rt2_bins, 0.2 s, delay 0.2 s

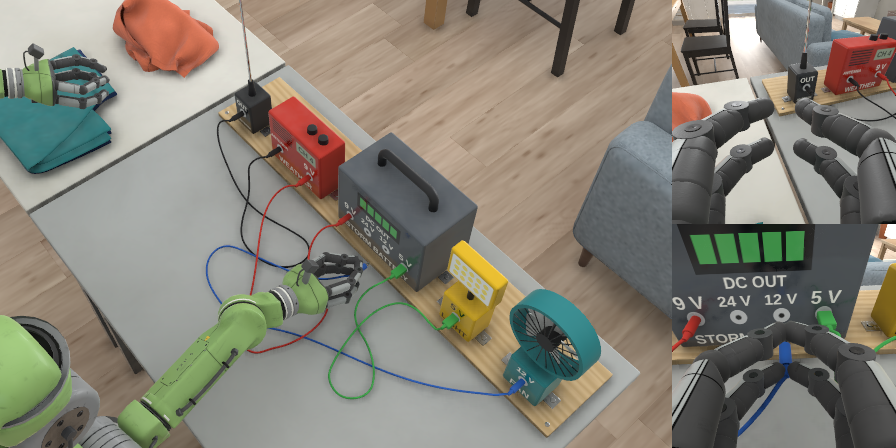R 646 -229 83, 94 -18 -28, -19 -98 0, 0, tips 18 -3 147, 18 6 147, -18 10 147, -18 -7 147. L 597 411 194, 83 -48 -28, -50 -87 0, 15, tips 18 16 147, 18 -16 147, -18 -16 146, -18 16 147. Base. Camera 56 -708 1331, 43 38 -82, 66 -75 0

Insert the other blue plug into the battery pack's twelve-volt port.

0 135 127 129 127 123 130 255 128 131 125 128 124 124 128 124 124 128 132 124 128 128 128 128 128 128 224 128 128 128 128 128 128 128 128 128 128 128 128 128 128 128
